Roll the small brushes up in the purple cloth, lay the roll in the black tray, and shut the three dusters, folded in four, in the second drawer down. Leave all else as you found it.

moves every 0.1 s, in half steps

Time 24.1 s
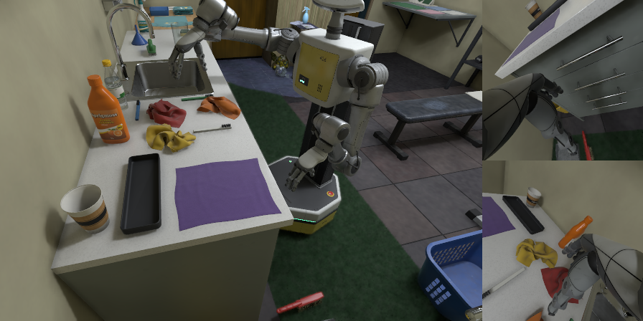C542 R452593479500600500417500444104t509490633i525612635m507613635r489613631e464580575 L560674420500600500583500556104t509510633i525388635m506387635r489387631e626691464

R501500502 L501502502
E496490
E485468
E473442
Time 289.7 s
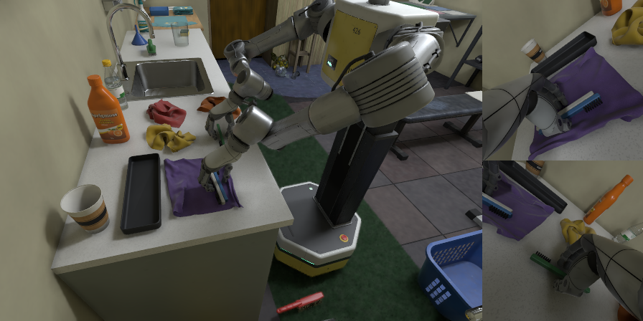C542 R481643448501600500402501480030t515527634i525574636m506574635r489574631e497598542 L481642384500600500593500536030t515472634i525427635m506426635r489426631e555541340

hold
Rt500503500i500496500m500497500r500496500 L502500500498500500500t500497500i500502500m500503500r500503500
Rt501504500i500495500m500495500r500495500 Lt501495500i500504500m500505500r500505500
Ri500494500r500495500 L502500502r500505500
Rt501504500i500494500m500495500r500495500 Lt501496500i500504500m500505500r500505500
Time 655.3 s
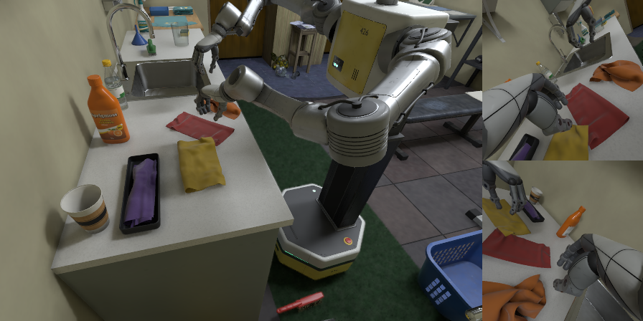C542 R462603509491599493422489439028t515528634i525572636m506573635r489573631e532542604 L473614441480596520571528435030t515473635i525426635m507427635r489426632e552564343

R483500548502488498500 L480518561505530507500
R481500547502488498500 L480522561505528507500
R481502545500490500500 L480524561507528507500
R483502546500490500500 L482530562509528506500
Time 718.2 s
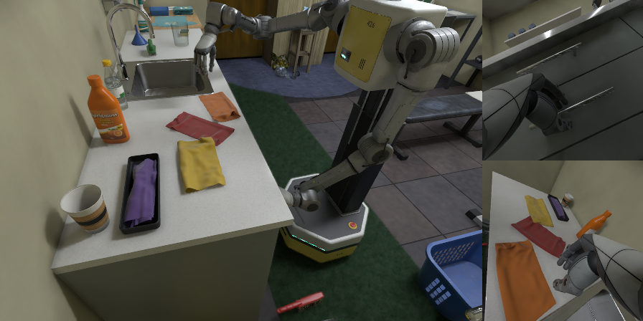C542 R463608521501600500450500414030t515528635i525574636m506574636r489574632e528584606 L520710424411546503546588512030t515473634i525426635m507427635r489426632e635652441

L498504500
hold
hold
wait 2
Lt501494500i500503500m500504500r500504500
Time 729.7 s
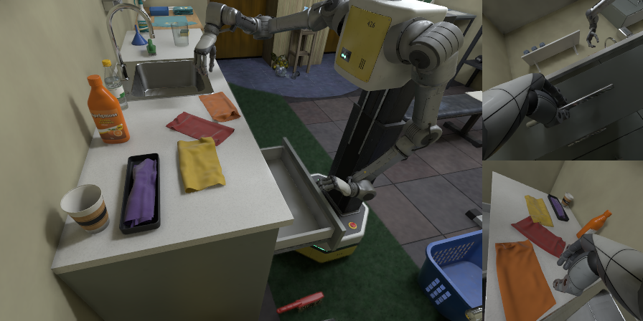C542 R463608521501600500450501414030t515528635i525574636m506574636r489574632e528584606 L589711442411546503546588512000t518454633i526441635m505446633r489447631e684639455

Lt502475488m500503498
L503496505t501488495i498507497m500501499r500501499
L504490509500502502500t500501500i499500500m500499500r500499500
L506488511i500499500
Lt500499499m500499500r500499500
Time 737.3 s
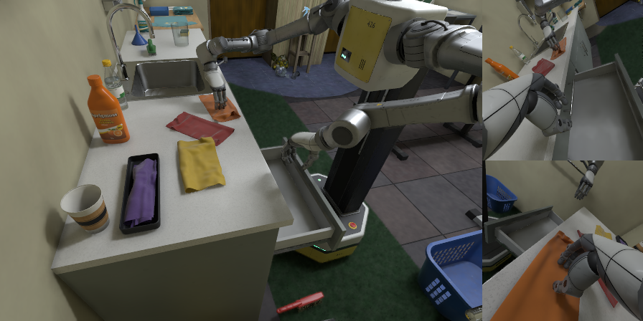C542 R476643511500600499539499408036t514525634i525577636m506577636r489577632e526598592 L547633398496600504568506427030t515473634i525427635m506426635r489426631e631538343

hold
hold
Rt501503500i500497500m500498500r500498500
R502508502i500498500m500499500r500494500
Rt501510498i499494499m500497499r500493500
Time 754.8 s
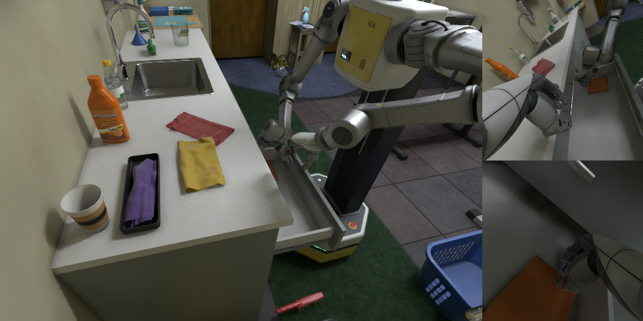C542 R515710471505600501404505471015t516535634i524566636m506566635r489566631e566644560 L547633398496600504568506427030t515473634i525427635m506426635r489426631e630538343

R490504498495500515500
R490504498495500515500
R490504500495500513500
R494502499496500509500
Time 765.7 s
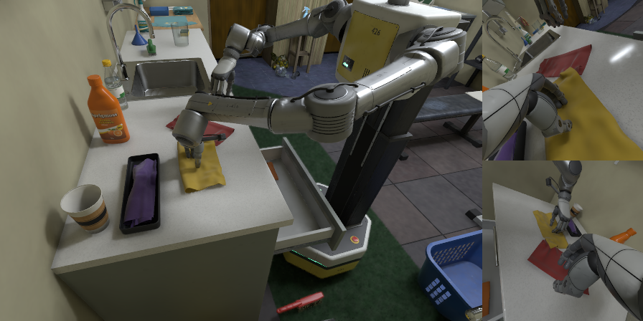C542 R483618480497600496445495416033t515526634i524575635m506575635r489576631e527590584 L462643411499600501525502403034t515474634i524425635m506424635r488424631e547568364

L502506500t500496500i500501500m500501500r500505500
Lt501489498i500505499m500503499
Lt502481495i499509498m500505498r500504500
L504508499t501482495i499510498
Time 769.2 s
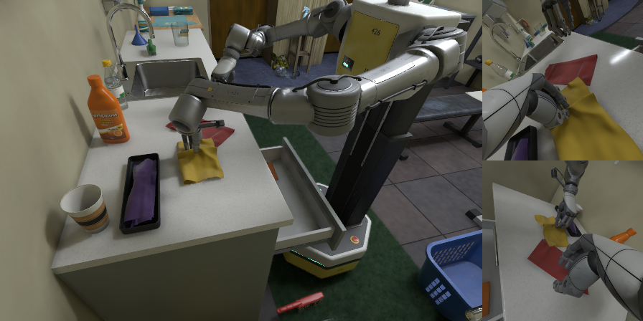C542 R483618480497600496445495416033t515526634i524575635m506575635r489576631e527590584 L461632413499600501525502403000t518453632i524438635m506437635r488441631e546563363

L501470515t501488495e490476510
L501470516t501488495
L499468516t501488495
L499470516t501487495
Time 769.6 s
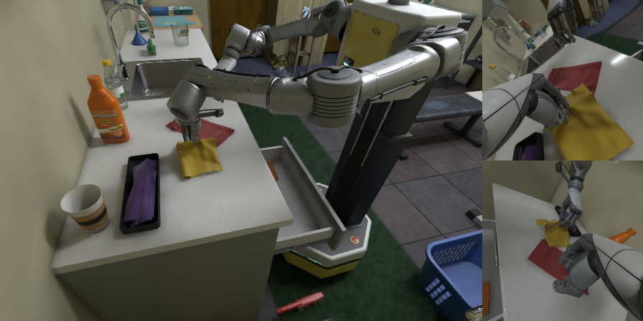C542 R483618480497600496445495416033t515526634i524575635m506575635r489576631e527590584 L460626417499600501525502403000t518453632i524438635m506437635r488441631e545558364

L499470516t501487495
L501474515t501487495
L502480513t501487495i499510497
L503488507t501487495r500501500
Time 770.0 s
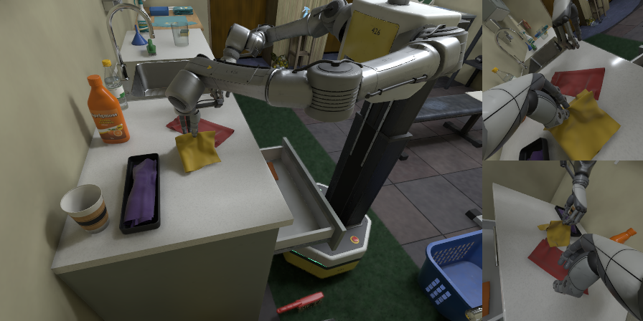C542 R483618480497600496445495416033t515526634i524575635m506575635r489576631e527590584 L460621420499600501525502403000t518453632i525438635m506437635r488441631e545555365

Lt501487494m500505498
Lt501487494i498510496
L502500498t501486494
Lt501486494m500505498
Lt501486494
Lt501486494
Rt500499500i500501500m500501500r500501500 Lt501486494
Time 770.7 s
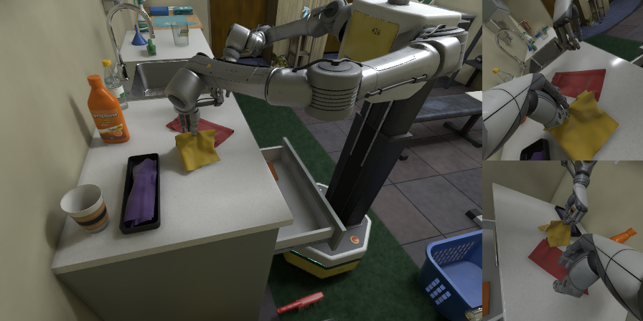C542 R483618480497600496445495416033t515526634i524575635m506575635r489576631e527590584 L460620420499600502525502403000t518454632i524438635m506438635r488442631e545555365

R500502498500506500500 Lt501486494
R494504497500514500500 Lt501486494
R489508494500522500500 Lt501486494
R483510491500530500500 Lt501486494
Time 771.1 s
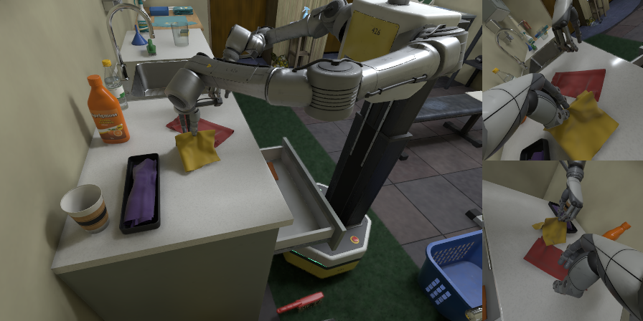C542 R481619479497600496436495424035t514525634i524576636m506576635r489577632e527592583 L460620420499600502525502403000t518454632i524438635m506438635r488442631e545555365

R482510488502534500500 Lt501486494
R482510490502534500500 Lt501486494
R481510490502536500500 Lt501486494
R481510490500536500500 Lt501486494
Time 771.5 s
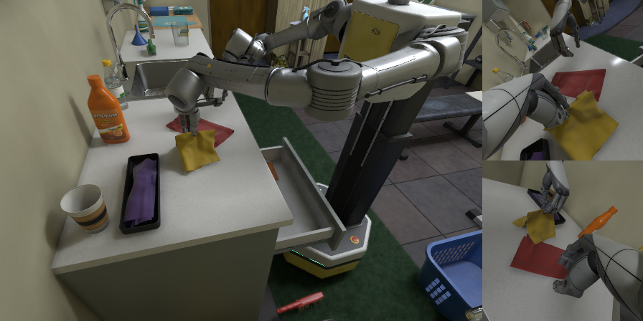C542 R476621477497600497418496443035t514525634i524576636m506576635r489577632e525597576 L460620420499600502525502403000t518454632i524438635m506438635r488442631e545555365

R482508488500536502500 Lt501486494
R481510490502534500500 Lt501486494
R481510490502534500500 Lt501486494
R481510490502536500500 Lt501486494
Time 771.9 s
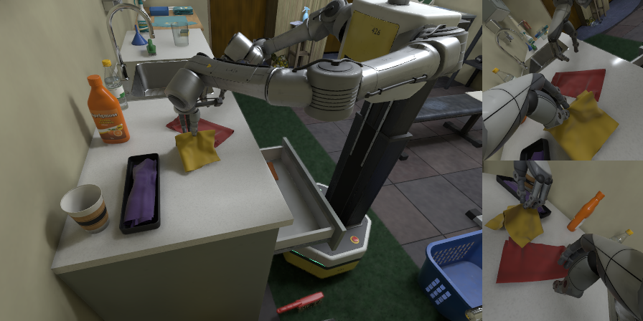C542 R471622476497600498406496465035t514525634i524576636m506576635r489577632e523602568 L460620420499600502525502403000t518454632i524438635m506438635r488442631e545555365

R481510490502536500500 Lt501486494
R481510490502534500500 Lt501486494
R481510490500534502500 Lt501486494
R482512488500536500500 Lt501486494
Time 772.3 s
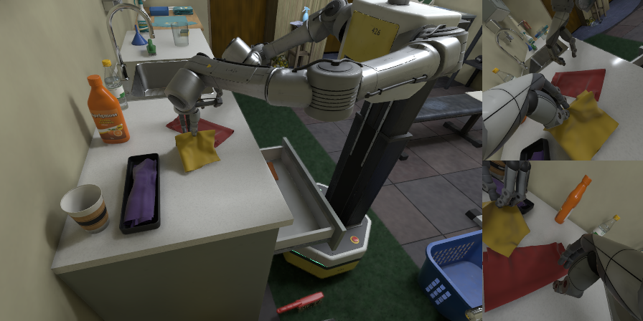C542 R467625474497600499401496490035t514525634i524576636m506576635r489577632e521605558 L460620420499600502525502403000t518454632i524438635m506438635r488442631e545555365

R482516486502536500500 Lt501486494
R483518484502534500500 Lt501486494
R485520483502534500500e486504446 Lt501486494
R487524481500534500500 Lt501486494
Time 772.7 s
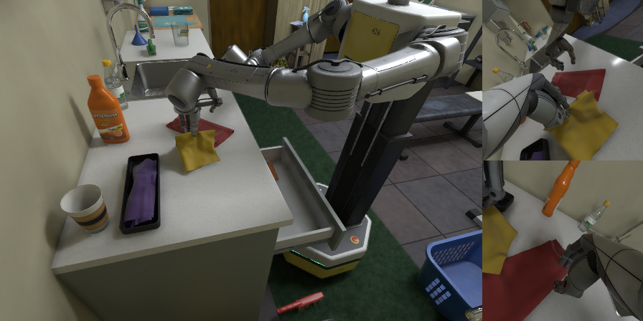C542 R463628471497600500401497516035t514525634i524576636m506576635r489577632e519608548 L460621420499600502525502403000t518454632i524438635m506438635r488442631e545555365

R487524481500536500500 Lt501486494
R488526479500536500500 Lt501486494
R488526479500534500500 Lt501486494
R487528481502534500500 Lt501486494
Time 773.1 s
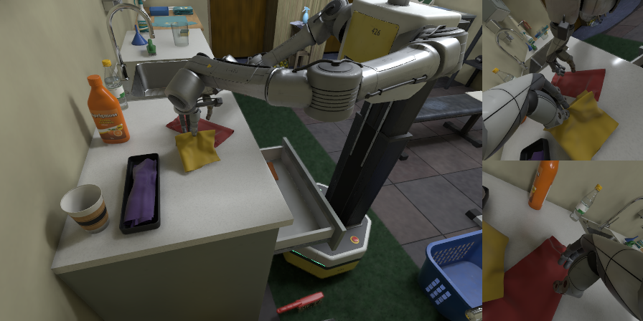C542 R460634467498600500408498540035t514525634i524576636m506576635r489577632e519611536 L460620420499600502525502403000t518454632i524438635m506438635r488442631e545555365

R489530484500530500500 Lt501486494
R490536486500524500500 Lt501486494
R495536493500514500500 Lt501486494
R501530496 Lt501486494
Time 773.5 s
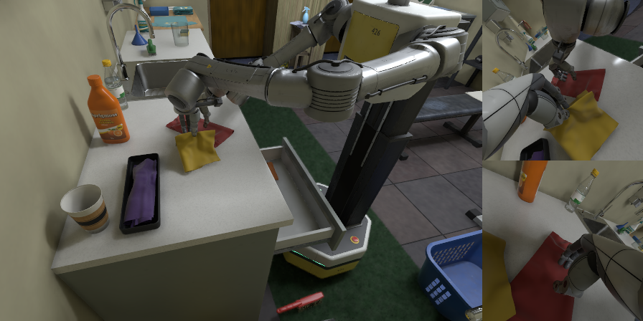C542 R458641464499600501415499553035t514525634i524576636m506576635r489577631e520613527 L460620420499600502525502403000t518454632i524438635m506438635r488442631e545555365

R502518500e498498498 Lt501486494
Re494492499 Lt501486494
Lt501486494
Lt501486494
R502502500 Lt501486494
Lt501486494
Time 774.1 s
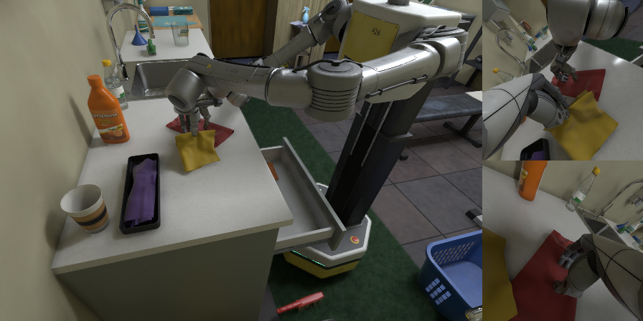C542 R458642464499600501415498553035t514525634i524576636m506576635r489577632e520613527 L460620420499600502525502403000t518454632i524438635m506438635r488442631e545555365

R502502502 Lt501486494
Lt501486494
Lt501486494
R502500502 Lt501486494
Lt501486494
Lt501486494
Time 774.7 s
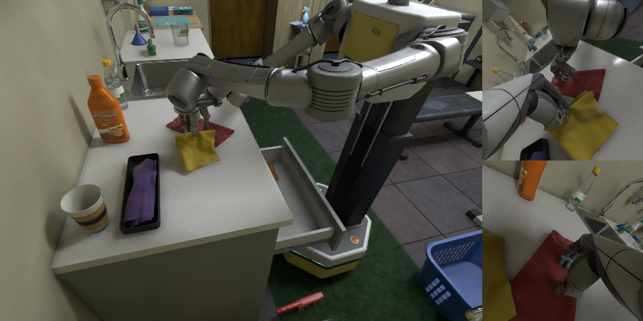C542 R458642464499600501415498553035t514525634i524576636m506576635r489577632e520613528 L460620420499600502525502403000t518454632i524438635m506438635r488442631e545555365

R502502500 Lt501486494
R502506500 Lt501486494
R502508500 Lt501486494
R502508500 Lt501486494
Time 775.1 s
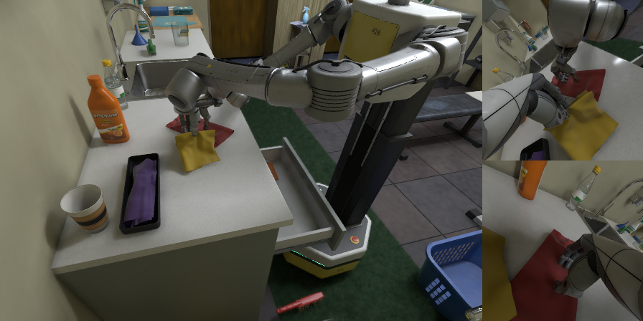C542 R458643464499600501415498553035t514525634i524576636m506576635r489577632e520613528 L460620420499600502525502403000t518454632i524438635m506438635r488442631e545555365

R502508500 Lt501486494
R502510500 Lt501486494
Lt501486494
R502508500 Lt501486494
Ri501500500 Lt501486494
Lt501486494
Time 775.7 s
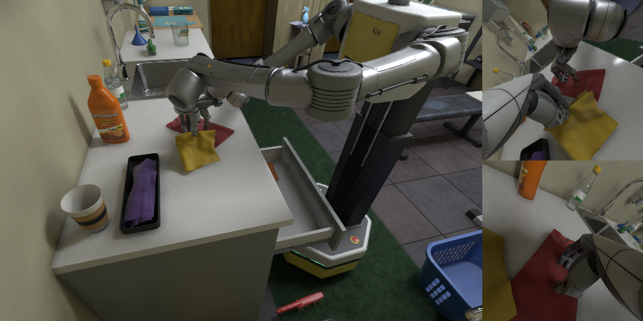C542 R458643464499600501415499553035t514525634i525576635m506576635r489577631e520613528 L460620420499600502525502403000t518454632i524438635m506438635r488442631e545555365

Rm501500500 Lt501486494
Lt501486494
Rt500502501i500496500m500497500r500496500 Lt501486494
R504508499t500503500i499498500m500499500r500494500 Lt501486494
R507508497t501511498i499494499m499497499r500494500 Lt501486494
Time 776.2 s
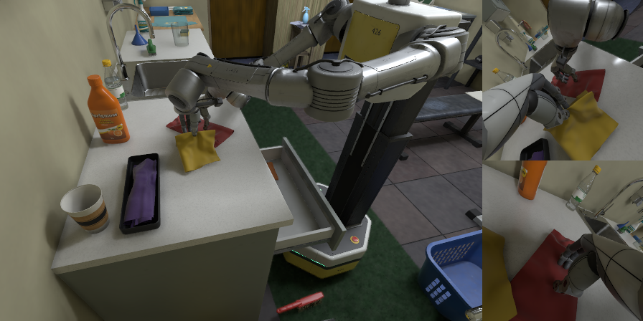C542 R458643464499600501415499553032t515526634i525574636m507575635r489573632e520613527 L460620420499600502525502403000t518454632i524438635m506438635r488442631e545555365

R507508497t502519495i499490497m500494498r500495500 Lt501486494
R506508499t501519495i499489497 Lt501486494
R506506499t500512496i499492498m500495499r500498500 Lt501486494
R509504498t499506498i500495499m500497500r500498500 Lt501486494
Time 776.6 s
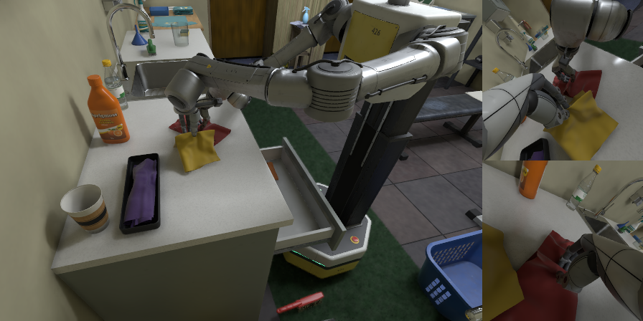C542 R459644464499600501415498553005t518545630i524564633m507568633r489568632e521614527 L460621420499600502525502403000t518454632i524438635m506438635r488442631e545555365

R509506498t499504499i500496499m500497500r500497500 Lt501486494
R509506498t499504499 Lt501486494
R507508497t499505499i499495499m500497500r500497500 Lt501486494
R507508497t499505498 Lt501486494
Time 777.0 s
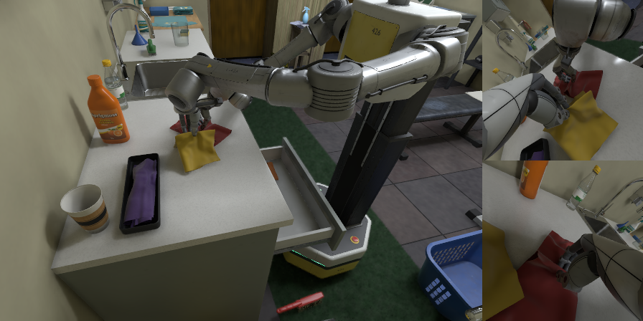C542 R460644463498600501415498553003t518546630i524563633m507566633r489565632e521614527 L460620420499600502525502403000t518454632i524438635m506438635r488442631e545555365

Rt499505498m500497500r500498500 Lt501486494
R504510499t499506498i500494499m500497500r500498500 Lt501486494
Rt499506498 Lt501486494
Rt499507498i500494499 Lt501486494
Rt500508498i499493499m500497500r500499500 Lt501486494
Rt500508497i499493498r500499500 Lt501486494
Rt500509497m500496499r500498500 Lt501486494
R504510499t500510497i499492498r500498500 Lt501486494
Rt500510497 Lt501486494
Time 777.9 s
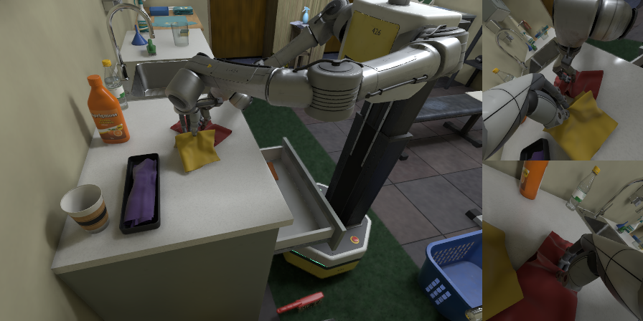C542 R460643463498600501415498553001t518545631i524562635m507563634r489560632e521614527 L460620420499600502525502403000t518454632i524438635m506438635r488442631e545555365

Rt500510496i499492497m499496499r500499500 Lt501486494
R504510501t500511496i499491497m499495499r500498500 Lt501486494
Rt500511496 Lt501486494
R504508501t500511496 Lt501486494
Rt501512496 Lt501486494
R504510499t501512495i499490496m500495498r500499500 Lt501486494
Rt501512495 Lt501486494
Rt501512495 Lt501486494
Rt501512495 Lt501486494
Rt501512495 Lt501486494
R504508501t501512495 Lt501486494
Rt501512495 Lt501486494
Rt501512495 Lt501486494
Rt501513495 Lt501486494
R502500500500500500500t501513495 Lt501486494
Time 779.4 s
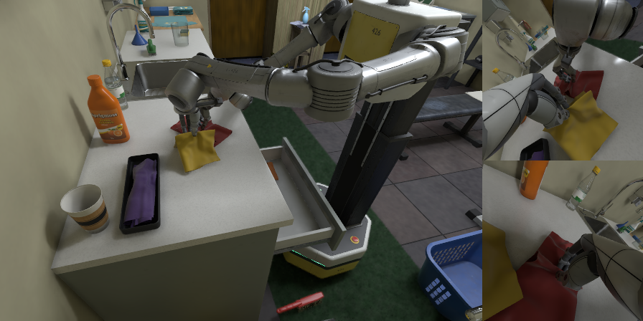C542 R460643463498600501415498553001t518545632i524561635m506562635r489558632e521614527 L460620420499600502525502403000t518454632i524438635m506438635r488442631e545555365

R504502499t501512495 Lt501486494
R504500499t501512495 Lt501486494
R504492499500500498500t501512495 Lt501486494
R504486499t501512495 Lt501486494
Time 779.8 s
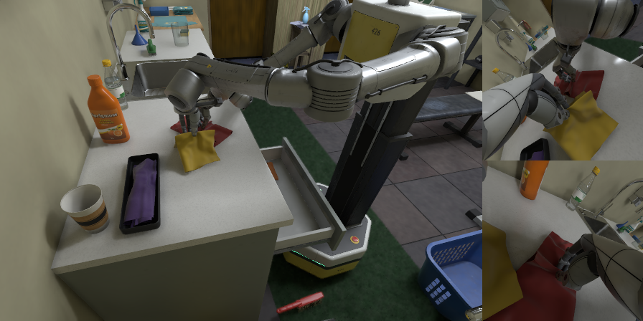C542 R460642463499600501415498553000t518545632i524561635m506562634r489558632e521614526 L460620420499600502525502403000t518454632i524438635m506438635r488442631e545555365

R504482499t501512495 Lt501486494
R504482499t501512495 Lt501486494
R504482499t501512495 Lt501486494
R504484499500502500500t501512495 Lt501486494
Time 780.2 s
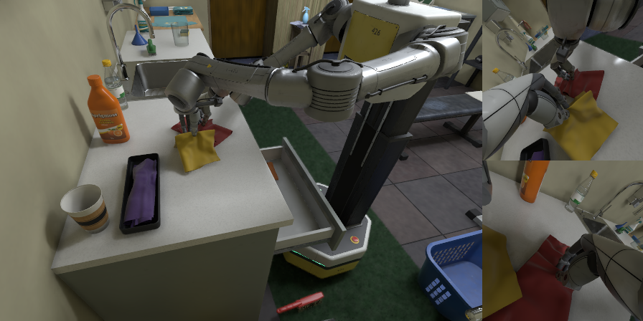C542 R461638462499600501415498553000t518545632i524561635m506562634r489558632e520613526 L460620420499600502525502403000t518454632i524438635m506438635r488442631e545555365

R504488499t501512495 Lt501486494
R502492498t501512495 Lt501486494
R502498500t501512495 Lt501486494
Rt501512495 Lt501486494
Rt501512495 Lt501486494
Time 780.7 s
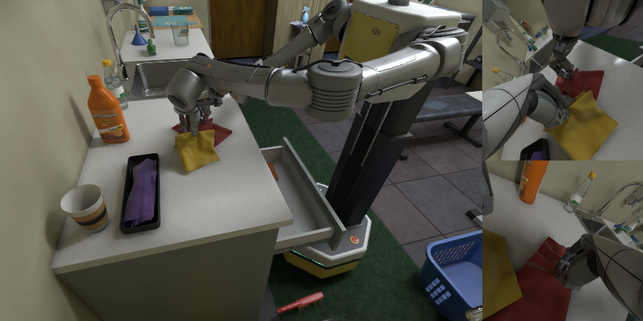C542 R461637462499600501416499554000t518545632i524561635m506562634r489558632e520613525 L460620420499600502525502403000t518454632i524438635m506438635r488442631e545555365

Rt501512495 Lt501486494
Rt501512495 Lt501486494
Rt501512495 Lt501486494
Rt501512495 Lt501486494
R502498500500496500500t501512495 L504498501500496500500t501486494
R502492498498492502500t501512495 L506496503500490498500t501486494
R503484496498486502500t501512495 L507490503500484498500t501486494
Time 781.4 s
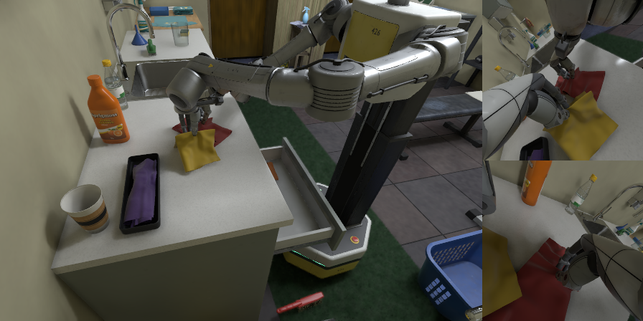C542 R461636462498600500414499551000t518545632i524561635m506562634r489558632e520612526 L460620420500600502530502405000t518454632i524438635m506438635r488442631e545554364

R505480495496480501500t501512495 L511486504500478498500t501486494
R505476495495476503500t501512495 L511484504502474498500t501486494
R505474495493476503500t501512495e489484526 L512486502503472496500t501486494
R503476494493476503500t501512495 L511484504503472496500t501486494
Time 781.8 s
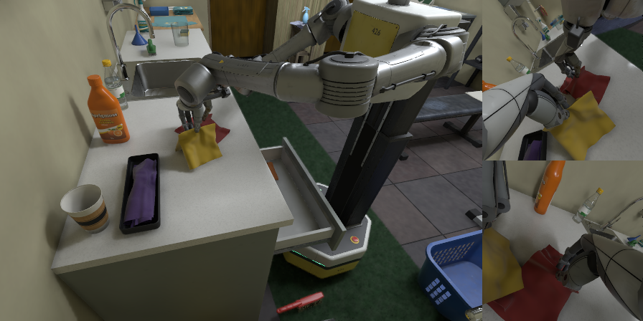C542 R461630460497600497407498536000t518545632i524561635m506562634r489558632e518611530 L462617420502600503547502412000t518454632i524438635m506438635r488442631e548550360

R501476496495476503500t501512495 L511484504503472496500t501486494
R503478494496476501500t501512496 L511484504503472496500t501486494e508464491
R503476496494476501500t501512496 L513484505502472498500t501486494e507458493
R503478496494478501500t501512495 L513482505502472498500t501486494
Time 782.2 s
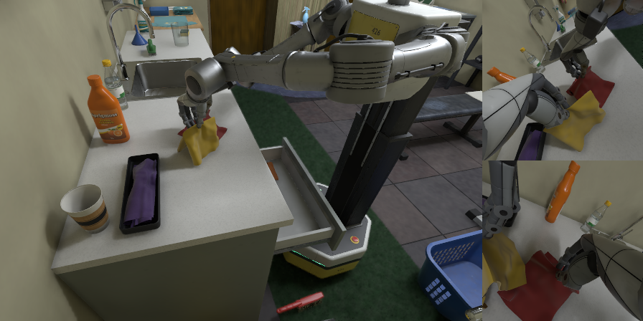C542 R461625459497600493402498519000t518545632i524561635m506562634r489558632e517608535 L464613421503600505564502424000t518454632i524438635m506438635r488442631e551542357

R500480498496480501500t501513495i499490497 L515482505503474496500t501486494
R500480498496480501500t501513495 L514482503503474496500t501486494
R500480498494480499500t501513495 L516484503504472499500t501486494
R500480498494480499500t501513494m500495498r500499500 L516482503504472499500t501486494
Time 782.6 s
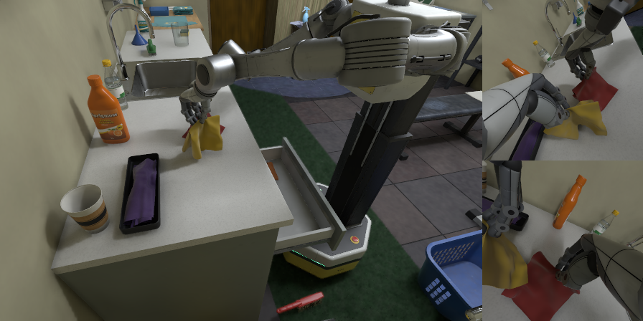C542 R461621458498599489400499504000t518545632i525560635m506562634r489558632e516607540 L466609422504600509578502438000t518454632i524438635m506438635r488442631e553534355

R501478496494480501500t501514494 L516482503505472497500t501486494
R502480498496480501500t501514494 L516484503503472496500t501486494e508468502
R500480498496480501500t501514495 L516484503503472496500t501486494
R500482498496482499500t501514495 L513484505502476498500t501486494
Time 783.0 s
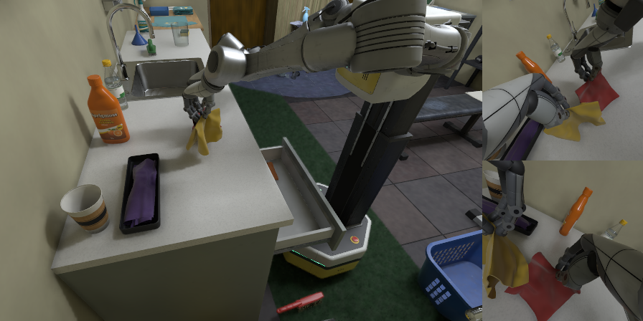C542 R461617457499599486401498490000t518545632i525561635m506561634r489557632e516605543 L469605423504599512589502455000t518454632i524438635m506438634r488442631e556527354

R502486498496486499500t501514494 L511490504502482498500t501486494
R502492500496492499500t501514494i498489496m500495498r500499500 L508494502502488498500t501486494
Rt501514494 Lt501486494
Rt501514494 Lt501486494
